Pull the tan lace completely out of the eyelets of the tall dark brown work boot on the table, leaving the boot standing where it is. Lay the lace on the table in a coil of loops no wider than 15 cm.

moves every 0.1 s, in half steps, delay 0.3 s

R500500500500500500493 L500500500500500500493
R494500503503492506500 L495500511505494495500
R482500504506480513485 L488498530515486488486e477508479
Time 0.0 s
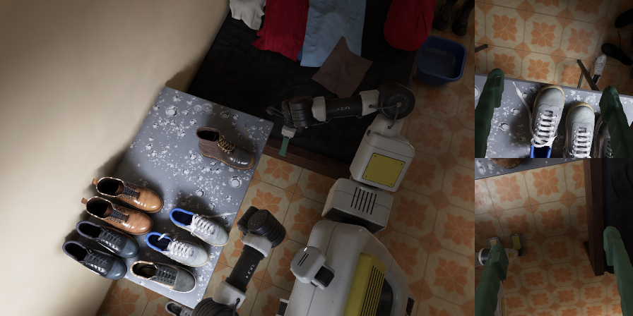C568 R540835402500600500537500593124e612742392 L502831302500600500462500407124e477748234

R474500505506472517500 L483498542520480483500e470508467
R472500505508470519489 L481498547522478481492e467512464
R475502507508470519500 L482498549524478479500e460524467
R475502507509470521492 L480498547524478479491
R474500505509472521500 L480496547524478481500
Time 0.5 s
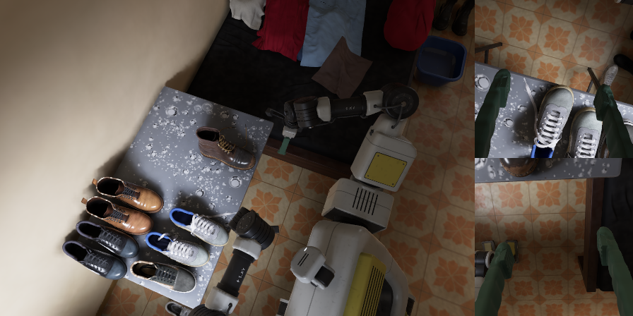C568 R536835403490599503523499597106e616745393 L499830309508599511473513404107e473750231

R474500505508472519492 L480498549524478481491
R474500505508470519500 L480496549524478481500
R474500505508470519492 L480496547524478481492
R474500505508470519500 L482496549524478481500
R474500505508470519493 L480496549524478479492
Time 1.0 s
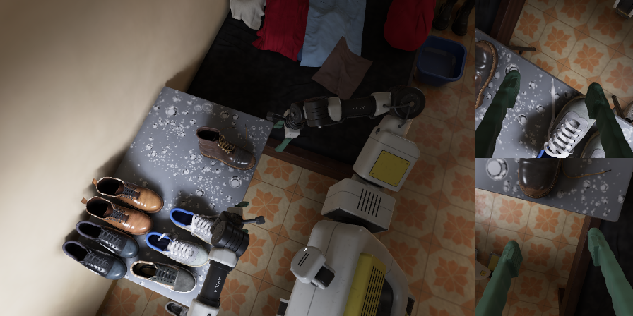C568 R529835405471595505496493600087e625754397 L494830322521591534498536407086e462759223

R474500505506472519500 L480496547522478479500
R474500505506472519492 L480496547522478481492
R476500505509470521500 L480496549524478481500
R476500505509470521492 L480496549524478481491
R474500503508472519500 L478496547524478481500
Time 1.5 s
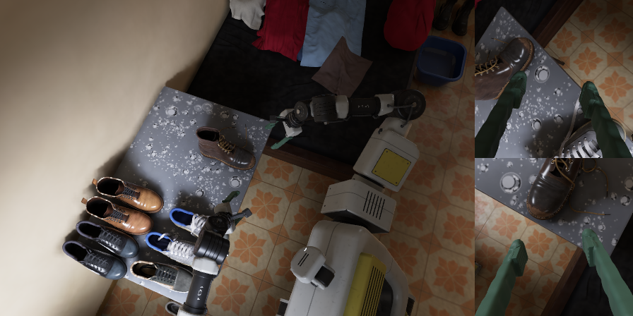C568 R522835406453588501471484594070e632767403 L488828335528577557524552418068e452774218

R474500505508472519492 L478496547524478481492
R474498503508470519500 L477496545524478481500
R476498505508470519492 L480494547524476481492
R476500505508472519500 L480494547524476481500
R476500505509472521492 L478496547524478481491
